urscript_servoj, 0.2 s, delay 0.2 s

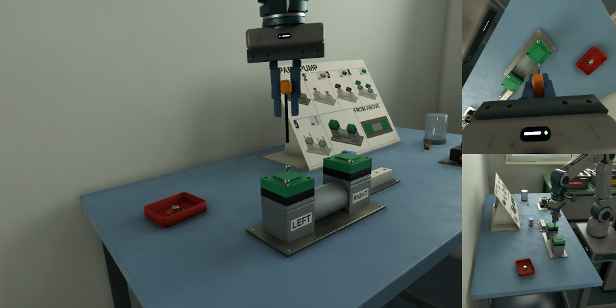R joints -8 8 24 102 -4 72 -105, 428 212 203, -1 -1 -100, 66 75 -1, 15. Torso joints 431. Base. Camera 44 563 275, 82 -51 -26, -55 -83 -6
servoj([-0.1397, 0.1314, 0.4265, 1.7776, -0.0630, 1.2545, -1.8370])
rq_move(220)
set_torso([0.431])
set_base([0.000, 0.000, 0.0000])

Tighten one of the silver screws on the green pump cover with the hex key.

servoj([-0.0746, 0.1652, 0.5043, 1.8434, -0.0922, 1.1659, -1.7461])
rq_move(255)
set_base([0.000, 0.000, 0.0001])
